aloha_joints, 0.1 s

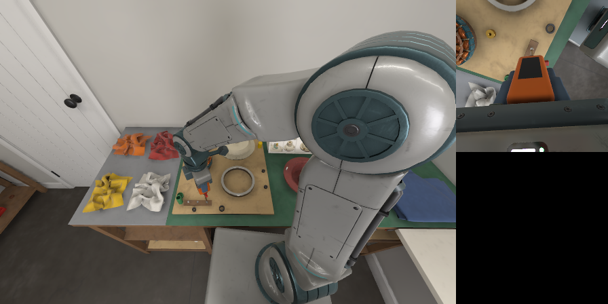R joints -19 9 35 128 -7 45 115, 284 282 187, 0 0 -100, -84 -55 0, 42. Torso joints 530. Base. Camera 0 159 717, 64 7 -77, 10 -99 0
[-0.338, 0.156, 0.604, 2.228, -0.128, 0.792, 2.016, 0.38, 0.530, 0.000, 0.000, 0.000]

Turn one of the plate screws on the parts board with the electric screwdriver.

[-0.335, 0.146, 0.606, 2.222, -0.119, 0.806, 2.007, 0.29, 0.530, 0.000, 0.000, 0.000]
